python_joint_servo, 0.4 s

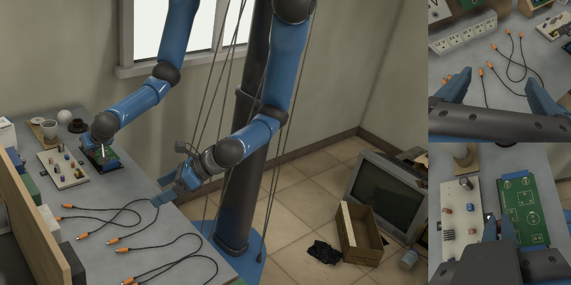R joints -19 12 75 -35 -102 112, 468 -214 67, -6 -62 -79, -100 10 0, 11. L joints 19 -11 113 43 -75 110, 481 198 170, 59 -50 -64, -72 -68 -13, 94. Torso joints 832. Base. Camera 1019 887 901, -61 -58 -54, -73 67 11
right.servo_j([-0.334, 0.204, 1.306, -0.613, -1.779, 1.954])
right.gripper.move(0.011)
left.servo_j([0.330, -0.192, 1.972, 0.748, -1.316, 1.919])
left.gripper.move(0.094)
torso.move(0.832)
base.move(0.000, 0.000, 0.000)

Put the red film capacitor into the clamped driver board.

right.servo_j([-0.408, 0.173, 1.337, -0.591, -1.826, 2.018])
right.gripper.move(0.008)
